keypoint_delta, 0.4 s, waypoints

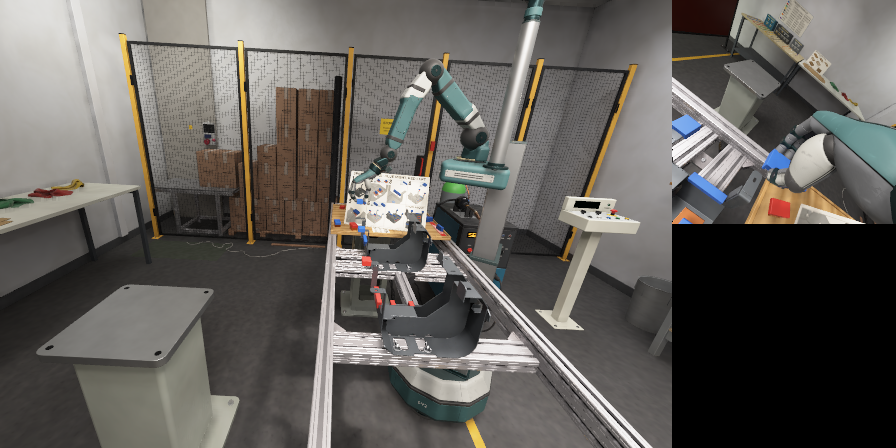R 126 316 1236, 0 100 -8, -100 0 1, 23, tips 15 28 124, 21 65 125, 4 66 125. Base. Camera 517, 2 34 94, 100 -5 0

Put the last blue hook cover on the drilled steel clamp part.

R497520503487500498517501499t501519495i499487496m501494498 B500500500
